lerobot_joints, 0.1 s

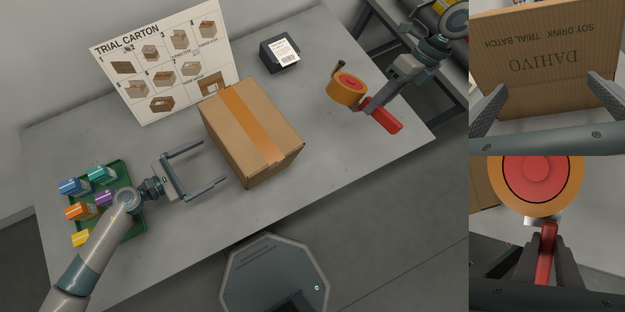R joints 82 81 -97 95 -67 78 15, 464 -506 184, -12 40 -91, -13 -91 -39, 22. L joints 42 36 -69 89 -47 35 -89, 577 -20 115, 7 -97 -24, -100 -7 -1, 128. Torso joints 806. Base. Camera 349 -12 807, 28 -11 -95, -47 -88 -4
{"right_j1.pos": 82.4, "right_j2.pos": 81.0, "right_j3.pos": -96.7, "right_j4.pos": 95.1, "right_j5.pos": -67.3, "right_j6.pos": 78.1, "right_j7.pos": 14.9, "right_grip.pos": 17, "left_j1.pos": 42.0, "left_j2.pos": 35.7, "left_j3.pos": -69.2, "left_j4.pos": 89.3, "left_j5.pos": -47.5, "left_j6.pos": 35.4, "left_j7.pos": -88.5, "left_grip.pos": 100, "t1.pos": 806.3, "forward.pos": 0.0, "left.pos": 0.0, "turn_left.pos": 0.0}

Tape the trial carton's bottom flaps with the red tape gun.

{"right_j1.pos": 80.2, "right_j2.pos": 78.1, "right_j3.pos": -97.2, "right_j4.pos": 88.8, "right_j5.pos": -75.2, "right_j6.pos": 73.7, "right_j7.pos": 7.4, "right_grip.pos": 0, "left_j1.pos": 42.0, "left_j2.pos": 35.7, "left_j3.pos": -69.1, "left_j4.pos": 89.3, "left_j5.pos": -47.4, "left_j6.pos": 35.4, "left_j7.pos": -88.6, "left_grip.pos": 100, "t1.pos": 806.5, "forward.pos": 0.0, "left.pos": 0.0, "turn_left.pos": 0.0}
